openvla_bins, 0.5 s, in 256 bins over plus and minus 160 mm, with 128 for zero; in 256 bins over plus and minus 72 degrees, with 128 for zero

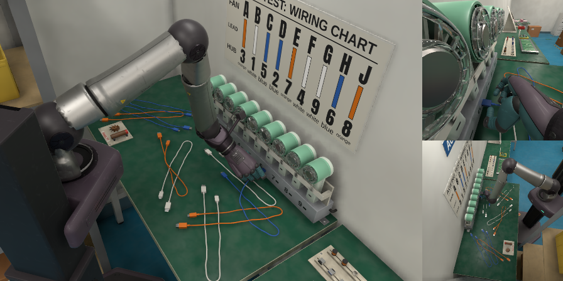R 160 102 1204, 52 43 74, 46 58 -67, 16, tips 17 25 107, 17 69 107, 6 44 74, -10 41 66, -22 39 59. Base. Camera 901, 1 -75 -66

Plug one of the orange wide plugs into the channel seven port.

79 140 82 125 88 99 43 128 128 128 128 128 128 128 128 128 128 128 128 128 128 128 128 128 128
